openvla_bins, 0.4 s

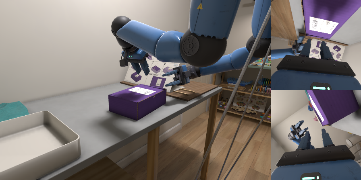R 155 -49 817, -84 27 -47, 27 96 7, 40. L 33 -86 753, 36 62 70, -80 -18 57, 35. Base. Camera 311, 0 -96 -28

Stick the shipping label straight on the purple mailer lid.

128 128 128 128 128 128 109 112 107 115 128 128 128 109 128 128 128
